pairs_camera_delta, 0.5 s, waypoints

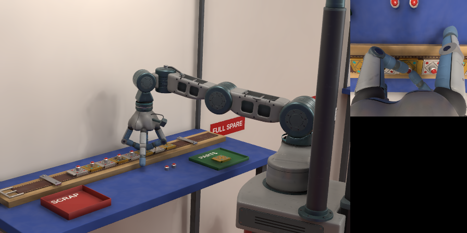R -109 130 2049, -2 96 27, -100 -2 -1, 8, tips 0 -13 127, 109 0 150, 0 13 128, -109 0 149. Base. Camera 703, 2 -96 -27

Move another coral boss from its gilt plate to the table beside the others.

position x=+1 y=-18 z=-5 rotation rx=+0.1 ry=+0.0 rz=+0.2 grip=-8 thumb thumb_x=+0 thumb_y=+13 thumb_z=-12 index index_x=-6 index_y=+0 index_z=+3 middle middle_x=+0 middle_y=-18 middle_z=-20 ring ring_x=+11 ring_y=+0 ring_z=+6 | base forward=+0 left=+0 turn_left=+0.0
